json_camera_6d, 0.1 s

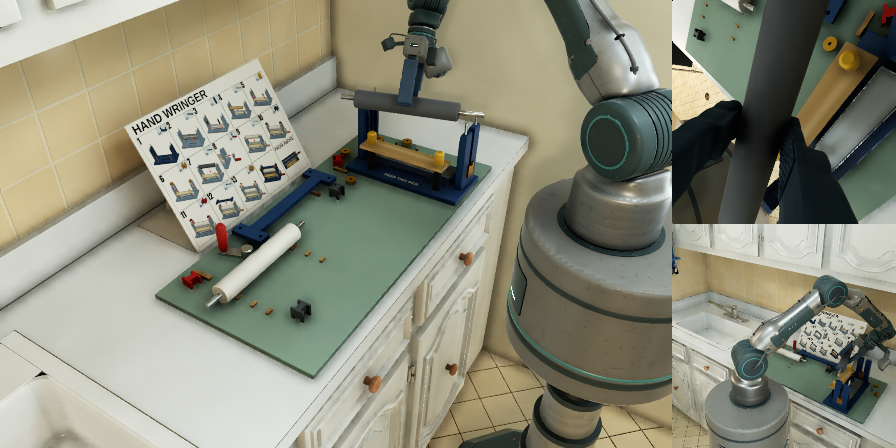R 166 -269 1434, -17 98 7, 28 -2 96, 41. Base. Camera 852, -2 -80 -60
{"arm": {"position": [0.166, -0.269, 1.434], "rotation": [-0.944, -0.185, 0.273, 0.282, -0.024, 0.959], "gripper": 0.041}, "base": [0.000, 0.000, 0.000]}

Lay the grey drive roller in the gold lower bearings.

{"arm": {"position": [0.193, -0.286, 1.466], "rotation": [-0.889, -0.265, 0.374, 0.372, 0.059, 0.926], "gripper": 0.030}, "base": [0.000, 0.000, 0.000]}
